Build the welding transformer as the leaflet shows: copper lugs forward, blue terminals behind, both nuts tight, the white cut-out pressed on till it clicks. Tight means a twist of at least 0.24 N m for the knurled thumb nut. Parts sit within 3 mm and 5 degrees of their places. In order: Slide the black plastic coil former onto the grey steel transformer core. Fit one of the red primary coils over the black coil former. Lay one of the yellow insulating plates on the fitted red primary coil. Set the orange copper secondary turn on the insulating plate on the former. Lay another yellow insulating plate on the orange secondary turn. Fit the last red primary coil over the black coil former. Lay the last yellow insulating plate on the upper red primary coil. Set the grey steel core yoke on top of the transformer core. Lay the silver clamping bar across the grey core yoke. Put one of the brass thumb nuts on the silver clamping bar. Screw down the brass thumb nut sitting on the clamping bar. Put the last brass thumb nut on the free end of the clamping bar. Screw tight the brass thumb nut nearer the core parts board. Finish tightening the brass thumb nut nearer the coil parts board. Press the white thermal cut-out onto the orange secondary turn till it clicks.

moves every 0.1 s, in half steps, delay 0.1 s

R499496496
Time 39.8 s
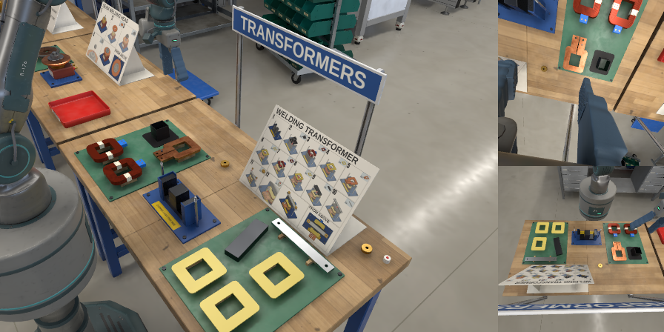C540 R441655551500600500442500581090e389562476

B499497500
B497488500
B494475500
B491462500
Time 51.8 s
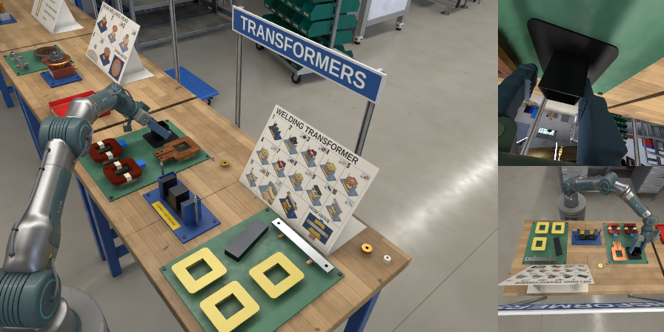C540 R422729579550577540437500578060e386658461

hold
hold
R500488498
R500472498500500500490
R499462496
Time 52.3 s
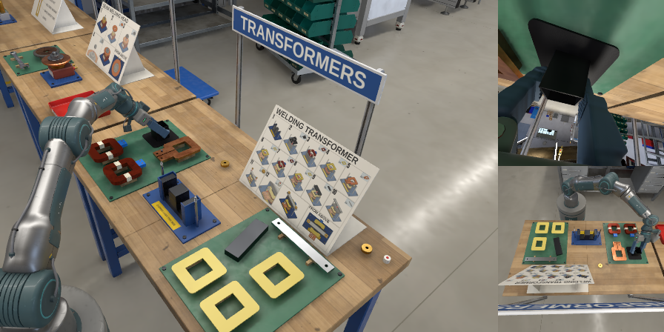C540 R422728579550577540437500578051e386657460

R499466496
R499478496
hold
hold
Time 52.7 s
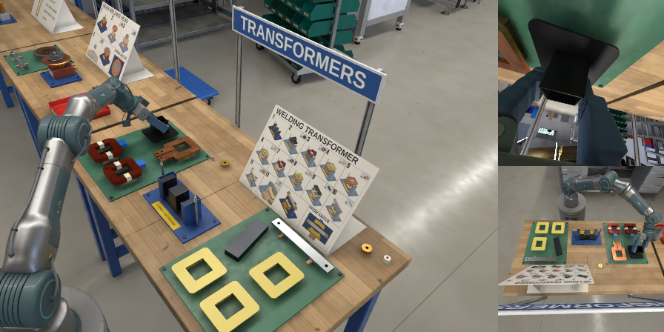C540 R422723579550577540437500578051e386656460

hold
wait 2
R503476483
R511454468
R519436444
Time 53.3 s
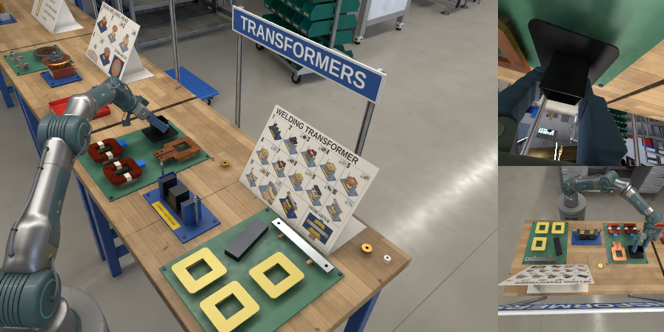C540 R422722579550577540437500578051e386654459

R524436427
R527438412
R530442403
R531450399
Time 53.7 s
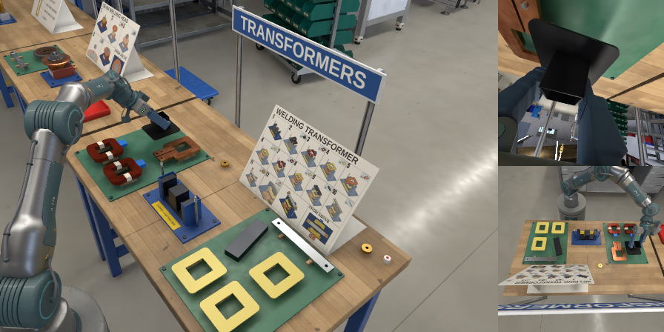C540 R426709565550577541437500578051e388636447

R531452397
R532456395
R534458394
R534464394
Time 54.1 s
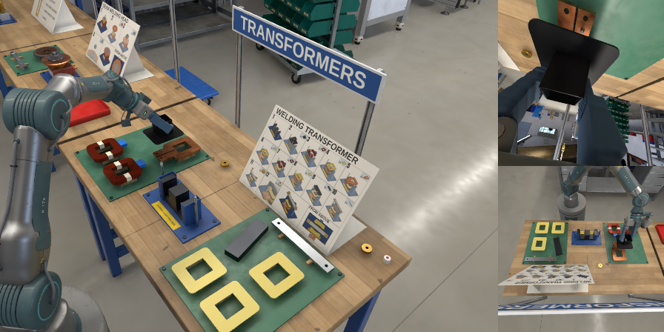C540 R433700545550577541437499578051e390620429

R534466394498502498500
R534470393
R534474391
R534480391
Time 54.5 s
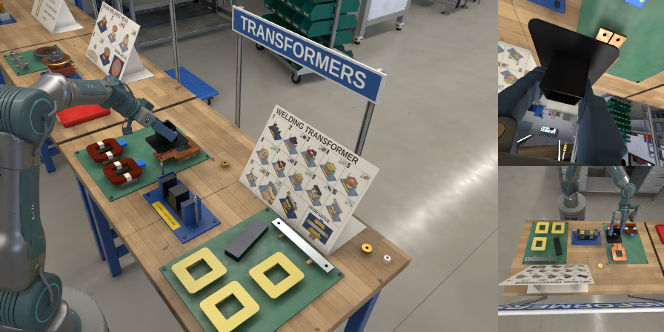C540 R440694524550576540437500578051e391609411

R534484391
R536492390
R536502392
R533520399
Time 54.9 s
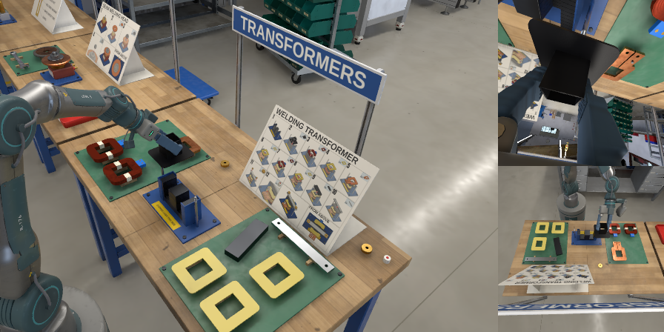C540 R447691502550576540437500578051e390603393

R528534408
R520546429
R512548453
R504540477
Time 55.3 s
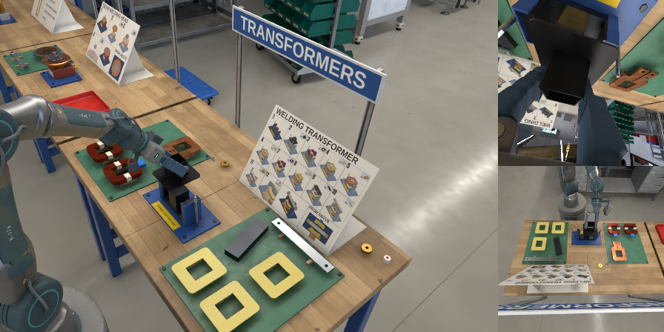C540 R453698483550576540437500578051e389600382

R500524490
R499510496
hold
hold
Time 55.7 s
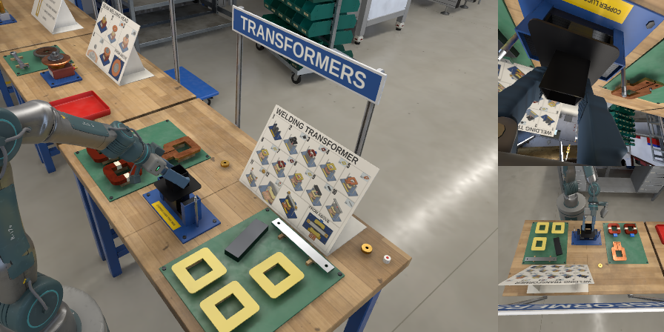C540 R453704481551577540438501578051e390601384

hold
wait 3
R501500496
R503502493
R501510496
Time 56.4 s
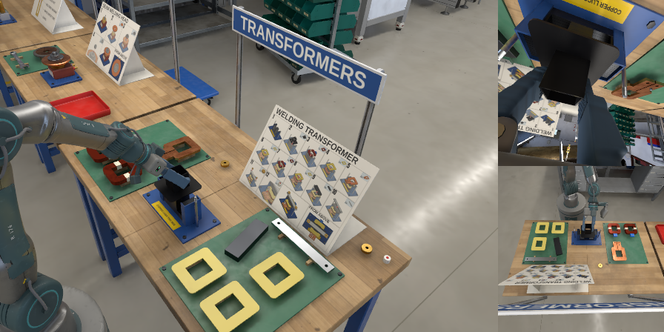C540 R454705480551577540438501578051e390601384

R499514496
R498518498
R500518498
R500524498
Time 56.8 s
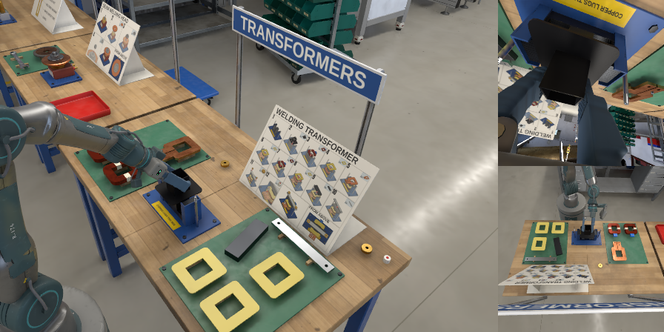C540 R454708480551577540438501578051e391601385

R500530498
R499538496
R499544496
R497542496
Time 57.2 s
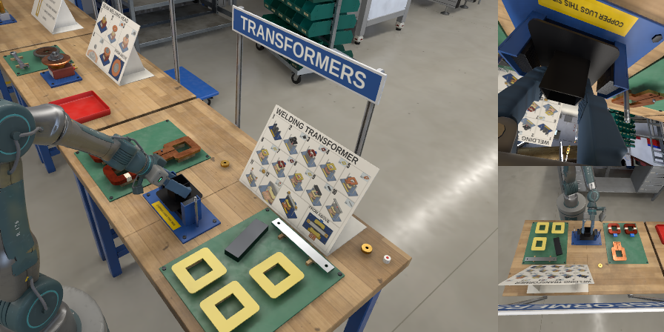C540 R454715480551577540438500578051e392602390

R498538498500500500500
R500524498
R499514496
R499504496
